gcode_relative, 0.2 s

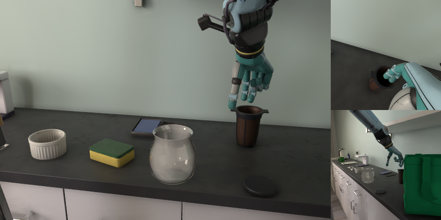R 472 624 145, -12 -5 -99, 38 92 -9, 82, tips 15 -2 125, 24 95 126, 6 96 125, -10 40 66, -21 39 60. Camera 440 -170 395, -18 92 -34, 98 19 0

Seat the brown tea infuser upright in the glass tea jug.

G91 G1 X12.5 Y30.3 Z-7.0 A1.1 B-3.0 C6.3 S82.2
